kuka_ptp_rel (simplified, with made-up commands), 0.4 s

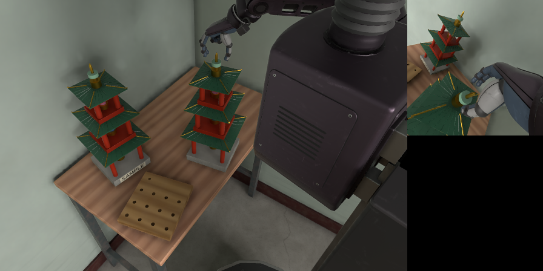R joints 50 67 -55 124 57 -64 34, 462 -203 1210, 1 1 -100, 93 37 2, 49, tips 12 8 104, 20 70 105, 5 70 105, -8 34 55, -18 33 50. Torso joints 931. Base. Camera -63 350 1703, 49 -47 -74, -69 -72 0

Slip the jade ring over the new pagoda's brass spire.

PTP_REL {A1 -0.14, A2 5.42, A3 1.75, A4 8.19, A5 5.85, A6 1.25, A7 -3.38}
GRIP(49.9)
